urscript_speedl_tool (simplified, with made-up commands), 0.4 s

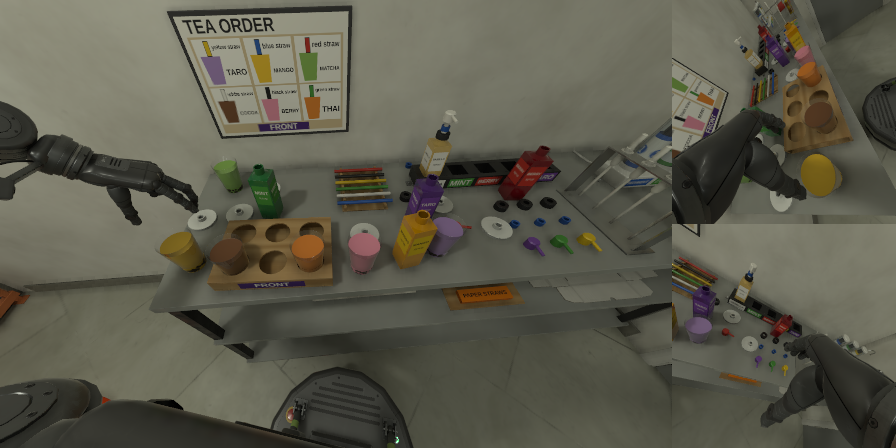R 485 165 189, 0 100 0, 17 0 98, 96, tips 15 -12 123, 21 106 124, 4 106 125, -13 107 122, -28 104 102. L -366 340 324, 1 100 2, -94 2 -35, 96, tips 15 9 124, 24 -102 125, 6 -102 126, -10 -40 66, -21 -39 60. Base. Head 10 45. Camera 531, -1 76 65, 100 1 0

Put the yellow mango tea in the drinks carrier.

right: speedl(in_tool([0.001, 0.001, 0.000, 0.00, 0.00, 0.00]), a=5)
right: rq_move(0)
right: set_thumb([0.000, 0.000, 0.000])
right: set_index([0.000, 0.000, 0.000])
right: set_middle([0.000, 0.000, 0.000])
right: set_ring([0.000, 0.000, 0.000])
right: set_little([0.000, 0.000, 0.000])
left: speedl(in_tool([0.002, 0.050, 0.130, -0.03, 0.03, 0.03]), a=5)
left: rq_move(0)
left: set_thumb([0.000, 0.000, 0.000])
left: set_index([0.000, 0.000, 0.000])
left: set_middle([0.000, 0.000, 0.000])
left: set_ring([0.000, 0.000, 0.000])
left: set_little([0.000, 0.000, 0.000])
set_base([0.000, 0.000, 0.000])
set_head([0.00, 0.00])
